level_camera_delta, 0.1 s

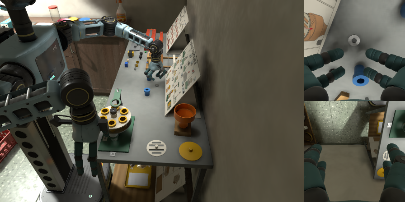R -162 484 360, 0 100 0, 6 0 100, 112, tips 19 -66 131, 19 66 131, -19 66 131, -19 -66 131. L 25 732 1098, 0 100 0, -90 0 -44, 31, tips 19 24 109, 19 -24 109, -19 -24 109, -19 24 109. Base. Camera 1631, 0 64 77, 100 0 0

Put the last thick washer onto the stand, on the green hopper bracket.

R500500500t500500500i500500500m500500500r500500500 L501504500500500500499t500500500i500499500m500499500r500500500 B500500500
